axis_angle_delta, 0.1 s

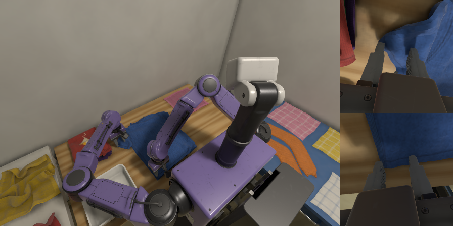R 273 124 45, 0 0 -100, 7 -100 0, 38. L 560 211 38, -1 0 -100, 7 -100 0, 37. Base. Camera -39 302 865, 54 -42 -73, -60 -80 1

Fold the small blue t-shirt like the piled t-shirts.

right position: -0.2 0.4 -1.7; rotation: 0.98 0.04 -0.19 0.1
left position: 0.1 0.0 -1.2; rotation: -0.27 -0.96 0.05 0.1
